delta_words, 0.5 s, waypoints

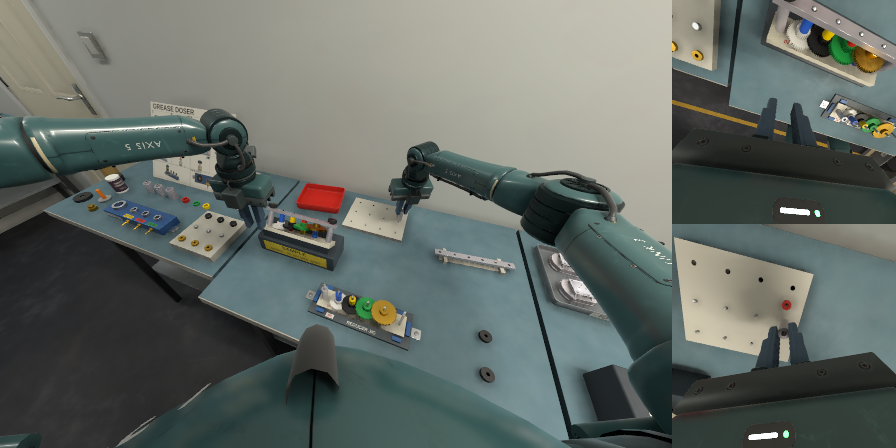R 213 474 548, -1 99 17, 100 0 9, 14. L -187 360 373, 0 100 0, 97 0 -23, 21. Base. Camera 542, 0 70 71, 100 0 0

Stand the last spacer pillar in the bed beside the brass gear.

R left 36 up 82 near 179 ccw 24 close 14 L near 1 B500500500
